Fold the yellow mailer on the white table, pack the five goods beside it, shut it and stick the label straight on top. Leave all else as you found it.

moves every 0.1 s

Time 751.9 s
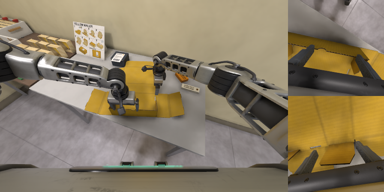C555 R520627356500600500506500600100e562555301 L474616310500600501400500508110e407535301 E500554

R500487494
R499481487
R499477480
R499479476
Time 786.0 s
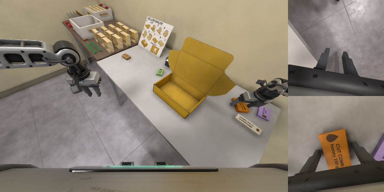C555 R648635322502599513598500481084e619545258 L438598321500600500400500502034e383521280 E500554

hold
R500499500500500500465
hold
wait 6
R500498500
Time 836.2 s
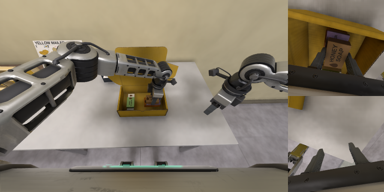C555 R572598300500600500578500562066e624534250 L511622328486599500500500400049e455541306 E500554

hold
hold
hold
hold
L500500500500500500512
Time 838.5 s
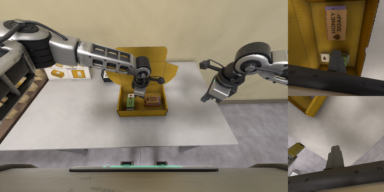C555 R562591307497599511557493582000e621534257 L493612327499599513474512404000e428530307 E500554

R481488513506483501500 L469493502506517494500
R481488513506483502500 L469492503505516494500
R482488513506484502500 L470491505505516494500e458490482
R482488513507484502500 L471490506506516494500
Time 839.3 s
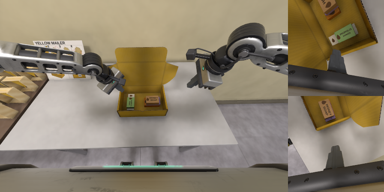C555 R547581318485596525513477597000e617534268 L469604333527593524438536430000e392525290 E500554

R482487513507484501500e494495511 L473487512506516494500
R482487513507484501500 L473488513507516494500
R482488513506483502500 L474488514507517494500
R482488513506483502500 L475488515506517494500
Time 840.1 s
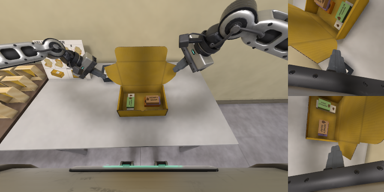C555 R530569331465589530463457583000e610532277 L446592348557580519423560478000e380530277 E500554

R482488513507483501500 L491493515504509497500
R482487513507483501500
R482487513506484502500 L500500500
R482488513506484502500
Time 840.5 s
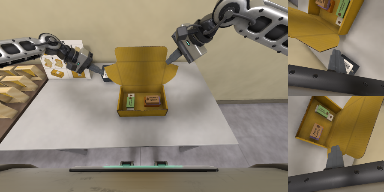C555 R523563337456585529445449566000e605532283 L443590352561578517424563486000e381531279 E500554

R482488513507483501500
R482487513507483501500
R482488513507484502500
R482488513506484502500
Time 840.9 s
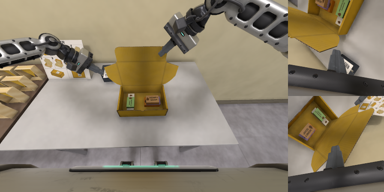C555 R516558343449582525433443547000e599532288 L443590352561578517423563486000e381531279 E500554

R482488513506483501500
R481488513507483501500
R480487514506485501500
R481487514505487501500
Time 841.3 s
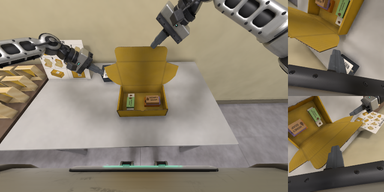C555 R506552350441579518424438521000e591531295 L443590352561578517423563486000e381531279 E500554

R488492509504492501500
hold
hold
hold
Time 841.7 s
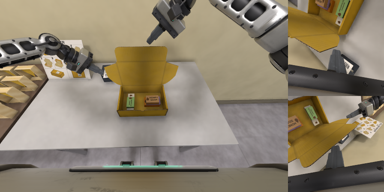C555 R503550352439578516423437513000e587531297 L443590352561578517423563486000e381531279 E500554

R500507500
R500514499
R501512495
R501508489
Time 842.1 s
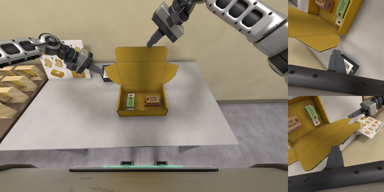C555 R503553351439577517424437513000e588533296 L443590352561578517423563486000e381531278 E500554

R501510485e509501495
R501513483
R501518480
R501524479
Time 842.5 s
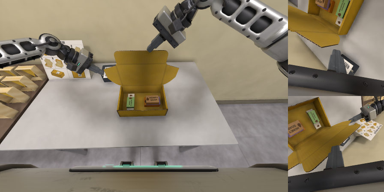C555 R503555344438576518425435512000e593533293 L443590352561578517423563486000e381531279 E500554

R501532479
R501541481
R501549487
R501539493
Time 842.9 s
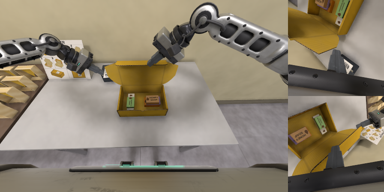C555 R503567335438577517424436513000e598539289 L443590352561578517423563486000e381531278 E500554

R500531498
R500527504
R500523508
R500519510
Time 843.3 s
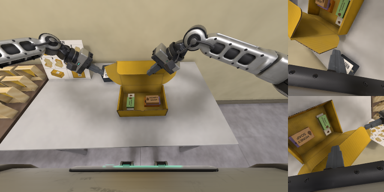C555 R503579336439577516424437513000e597544288 L443590352561578517423563486000e381531279 E500554

R500512507
hold
hold
R501499498
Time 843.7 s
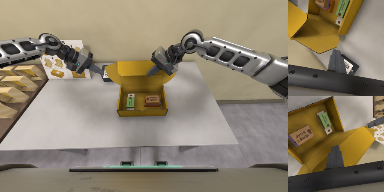C555 R503582338439577516424437513000e596545289 L443590352561578517423563486000e381531279 E500554

R502492487
R506485477
R522487477
R539494483
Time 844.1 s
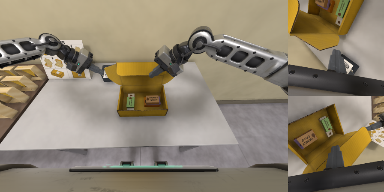C555 R508577330439578517423437513000e603543284 L443590352561578517424563486000e381531279 E500554

R548501494
R550505503
R551507508e522494471
R551508509e518493474
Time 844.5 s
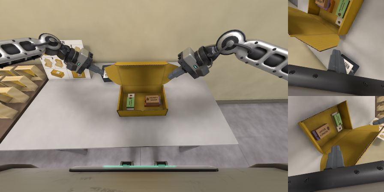C555 R529579330439577517424437513000e614541270 L443590352561578517424563486000e381531278 E500554

R550508510
R546510514
R532514527
R516518539
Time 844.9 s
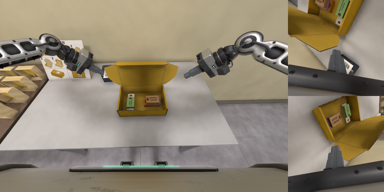C555 R549583337439577517424437513000e617541265 L443590352561578517423563486000e381531279 E500554

R501520543
R493518540
R494510524500500499500
R497503508
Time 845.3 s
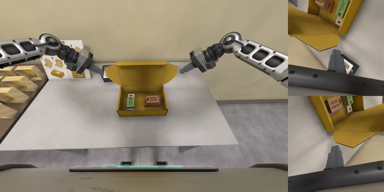C555 R549590352439577515424437513000e609546276 L443590352561578517423563486000e381531278 E500554

hold
hold
hold
hold
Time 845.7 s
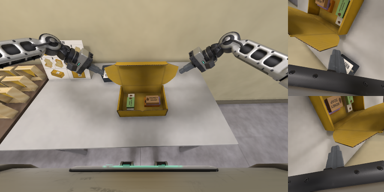C555 R548590352439578516423437513000e608546276 L443590352561578517423563486000e381531278 E500554

R496500499 L504500499
R492500498 L508500498
R489500494 L510500495
R490500489 L510500490
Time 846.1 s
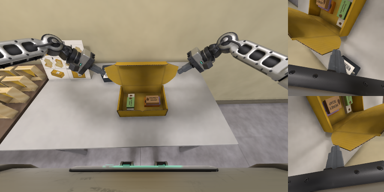C555 R545590351439578516423437513000e608546276 L446590351561578517423563486000e381531279 E500554

R493500484 L508500484
R492500479 L510500479e493496490
R488501473 L514502474e493494490
R483503469 L519503470
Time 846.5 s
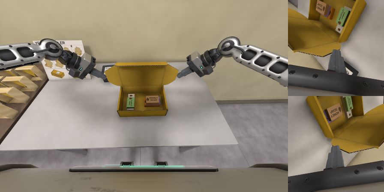C555 R543591342440578517423438513000e612545271 L449590342560578517423562486000e378529274 E500554

R477506469 L524506469
R473509471e504498495 L529509473
R469512476e499502501 L531512478
R472510483 L528510485
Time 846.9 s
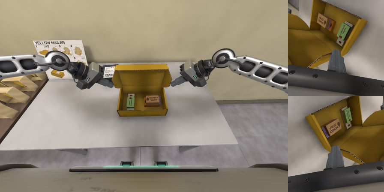C555 R532594330439578516423437513000e614546269 L460594330561578517423563486000e377529273 E500554

R496497500 L504497500
R523483517 L476483515
R535476525 L463476523
R534476527 L465476526
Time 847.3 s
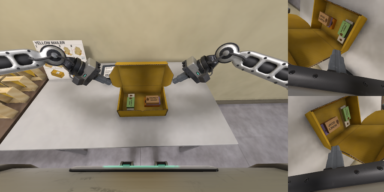C555 R537588335439578516423437513000e614544268 L454588334561578517423563486000e376528271 E500554

R522482535 L476482534
R505488541 L492488540
R482493532e486501517 L515494533e520496530
R467496519e479499525 L532496521e520494529
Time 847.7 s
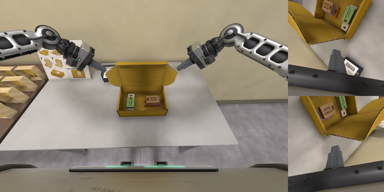C555 R540582349439577516424437513000e609543277 L451582349561578516424563486000e382527279 E500554

R476498508 L525497509
R491499503
hold
hold
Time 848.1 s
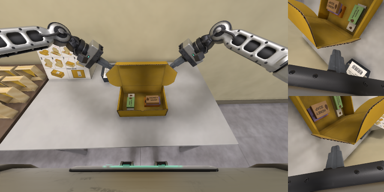C555 R534582352439578516423437513000e605543282 L458582352561578516423563486000e385526283 E500554

R497500493 L504500495
R494501487 L508500489
R493501483 L509501484
R493502481 L508502481
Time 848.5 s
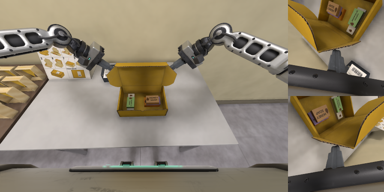C555 R532582348439578516423437513000e607543280 L460582348561578517423563486000e384526282 E500554

R491503479 L510503479
R489505477 L512505477
R491512470 L511512470
R494519463 L508520463
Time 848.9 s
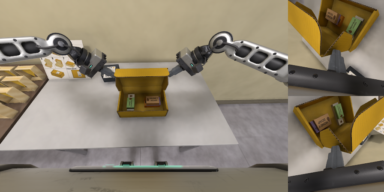C555 R529584339440578516423438513000e610543275 L463584339560578517423563486000e380526278 E500554

R497527462 L505528462e492504487
R497533466 L504533466
R498536472 L503537472
R498538479 L503538478
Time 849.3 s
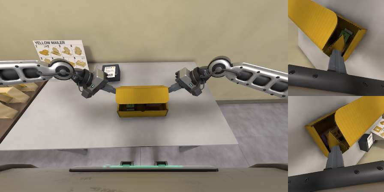C555 R528596324440578516423437513000e615547266 L464595324560578517423563486000e377529273 E500554

R499536486 L502536485
R499531491 L502531490
R499519495 L502519495
R500507498 L500507498
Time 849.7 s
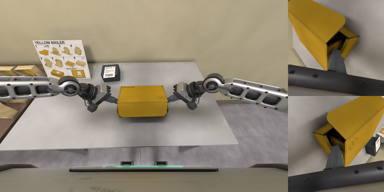C555 R528610318439578516423437513000e615551263 L464610318561578517423563486000e378533273 E500554

R509499500 L491499499
R518495500499501500500 L480496502
R517486500498508498500 L472492514499502504500
R512477501496514497500e508483493 L468488526498503507500
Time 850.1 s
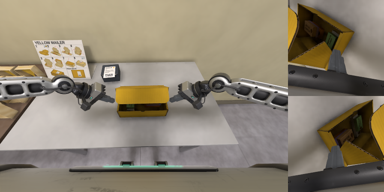C555 R533607317441579518423438518000e618548260 L457608320559579516422561487000e375533269 E500554

R509474501495517496500 L469486533497504507500
R509474500494517496500 L472488537497504508500
R509473500494517496500 L480492541497504508500e516493527
R509473501495518496500 L490497545498504508500
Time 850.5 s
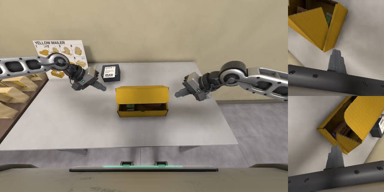C555 R538595317451584525428445542000e620541258 L445603337550586509415551489000e379530276 E500554

R506473501495518496500 L500502547498504508500
R502473502494517497500 L508506546498503508500
R493476504494517497500 L520507540498503509500
R486479505494517496500 L532506531498504509500
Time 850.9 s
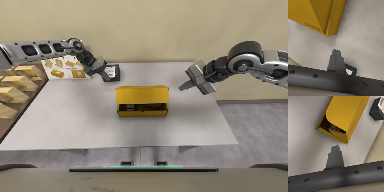C555 R538583318463588530440453565000e618539263 L449605356540592503409540493000e396531293 E500554

R480484506495517496500 L542505518498504508500
R476489507495518496500 L547503507498503508500e543494523
R473492507494518496500 L548503501498503509500
R473493507495518496500 L544502500499503508500
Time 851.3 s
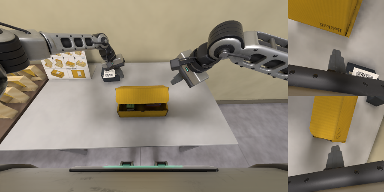C555 R528578322477593530457463582000e607539280 L469606360528596498404528497000e416530304 E500554

R473494506495517497500 L527501500499502504500
R472496506495517497500e464493530 L509500500
R472498504495518496500
R472500502495518496500
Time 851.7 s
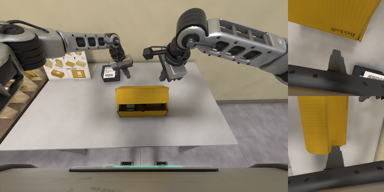C555 R516576324490596527480472594000e591537294 L476607360524597496403524499000e423531306 E500554

R472502501495517496500 L500500500
R474503500495516497500
R484503499497510498500
R495501499
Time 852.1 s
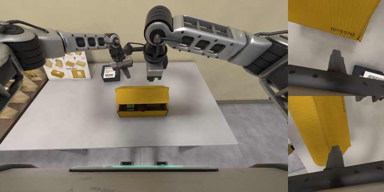C555 R506577325500598521499479598000e576536301 L476607360525597496403525499000e423531306 E500554

hold
hold
R500502498500499500540 L506510492500500500540
R500504495500500500540 L511520484500500500540
